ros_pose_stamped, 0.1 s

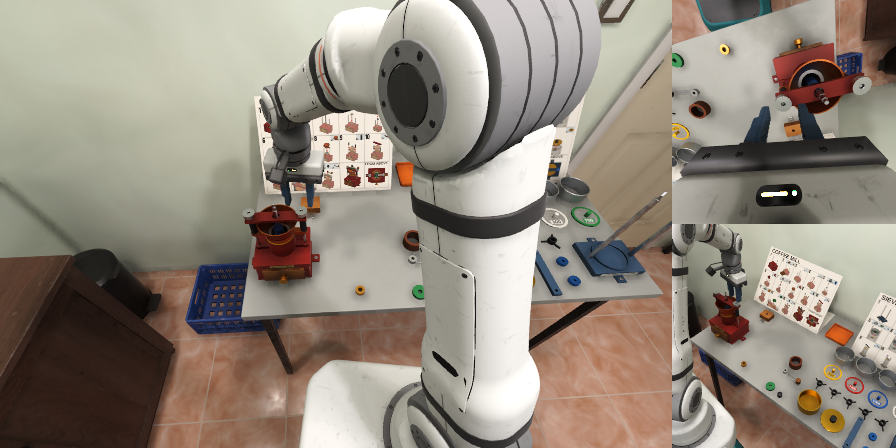R 458 276 241, 0 0 -100, 1 100 0, 38. Base. Camera -1 156 731, 63 5 -78, 8 -100 0
pose: {position: {x: 0.4584, y: 0.2764, z: 0.2406}, orientation: {x: -0.007, y: -1.000, z: -0.002, w: 0.001}}
gripper: {position: 0.0384}
base: {forward: 0.0000, left: 0.0000, turn_left: 0.000}

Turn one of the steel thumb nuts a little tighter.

pose: {position: {x: 0.4586, y: 0.2755, z: 0.2164}, orientation: {x: 0.013, y: -1.000, z: -0.001, w: 0.000}}
base: {forward: -0.0001, left: 0.0000, turn_left: -0.001}
